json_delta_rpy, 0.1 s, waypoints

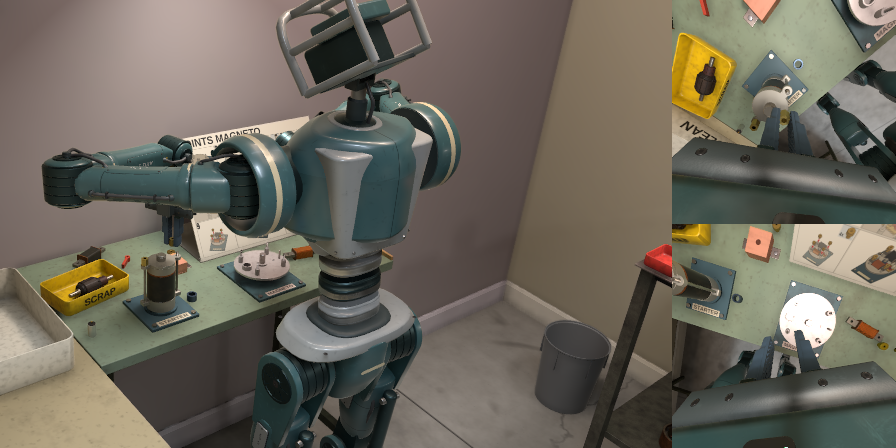R 358 -46 1008, 25 15 -96, 51 -86 0, 30. L 379 175 1007, 0 0 -100, -85 -53 0, 12. Base. Camera -1000 974 1891, 65 -61 -46, -64 -76 11

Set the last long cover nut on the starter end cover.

{"right": {"position": {"x": -0.1, "y": 0.0, "z": -0.1}}, "left": {"position": {"x": 7.9, "y": -14.9, "z": -6.3}, "rotation": {"roll": 0.0, "pitch": 0.0, "yaw": 14.9}, "grip": 0.00}, "base": {"forward": -0.1, "left": 0.0, "turn_left": 0.0}}
